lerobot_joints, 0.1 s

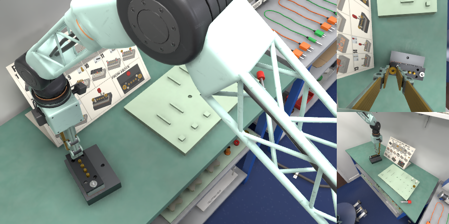R joints -9 50 87 0 43 -71, 901 139 106, 0 0 -100, -98 17 0, 27. Torso joints 148. Camera 294 377 1041, 42 -44 -79, -72 -69 0
{"j1.pos": -9.1, "j2.pos": 50.2, "j3.pos": 86.7, "j4.pos": -0.3, "j5.pos": 43.2, "j6.pos": -70.6, "grip.pos": 15, "t1.pos": 147.7}

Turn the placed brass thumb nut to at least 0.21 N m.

{"j1.pos": -9.1, "j2.pos": 50.2, "j3.pos": 86.6, "j4.pos": -0.2, "j5.pos": 43.3, "j6.pos": -49.7, "grip.pos": 0, "t1.pos": 147.8}
